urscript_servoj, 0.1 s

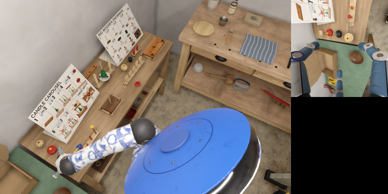R joints -67 16 0 104 -32 44 -82, 340 437 243, 46 16 -87, -88 22 -43, 110, tips 0 -65 147, 53 31 147, -53 31 147. Torso joints 538. Base. Camera -103 286 1281, 39 -33 -86, -64 -76 0
servoj([-1.1771, 0.2833, 0.0020, 1.8090, -0.5545, 0.7680, -1.4332])
rq_move(58)
set_thumb([0.000, -0.065, 0.147])
set_index([0.053, 0.031, 0.147])
set_middle([-0.053, 0.031, 0.147])
set_torso([0.538])
set_base([0.000, 0.000, 0.0000])

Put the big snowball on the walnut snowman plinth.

servoj([-1.1524, 0.3627, -0.0147, 1.8061, -0.5860, 0.6787, -1.4149])
rq_move(87)
set_thumb([0.000, -0.058, 0.147])
set_index([0.044, 0.026, 0.147])
set_middle([-0.044, 0.026, 0.147])
